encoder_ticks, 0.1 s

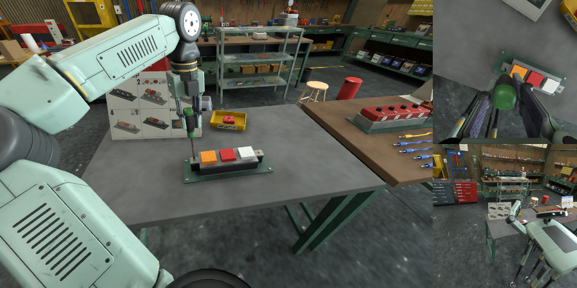R joints -57 119 71 94 59 106 -70, 681 22 220, -1 2 -100, 42 -91 -2, 29. Torso joints 617. Base. Head -7 40. Camera 240 -10 496, 76 -9 -64, -11 -99 0
1397,3400,2857,3119,2722,3249,1246,29,617,0,0,2048,1973,2504

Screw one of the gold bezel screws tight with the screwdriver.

1392,3407,2865,3116,2709,3243,907,26,617,0,0,2048,1974,2504
